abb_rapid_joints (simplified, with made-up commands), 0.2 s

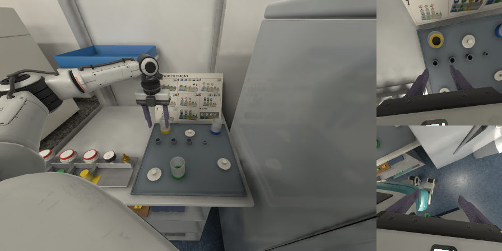R joints -9 113 71 140 153 -103 75, 161 -243 1179, 0 0 -100, 0 -100 0, 128. L joints 95 68 -89 95 93 -95 57, 456 400 996, -1 0 -100, 49 -87 0, 68. Torso joints 393. Base. Head 31 40. Camera 142 44 1372, 65 40 -64, 52 -85 0
T_ROB_R: MoveAbsJ [-9.3,112.8,71.4,140.0,152.7,-103.1,75.5], v10, fine, tool0;
T_ROB_R: g_MoveTo 128.0;
T_ROB_L: MoveAbsJ [94.6,67.8,-89.1,95.3,92.6,-95.4,56.9], v10, fine, tool0;
T_ROB_L: g_MoveTo 68.0;
Set_torso [392.8];
Set_base [0.0,0.0,0.0];
Set_head [31.5,40.1];

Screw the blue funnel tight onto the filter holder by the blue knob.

T_ROB_R: MoveAbsJ [-9.4,112.8,71.4,139.9,152.7,-103.2,75.4], v10, fine, tool0;
T_ROB_L: MoveAbsJ [94.0,58.2,-88.9,85.8,91.8,-94.9,56.6], v300, fine, tool0;
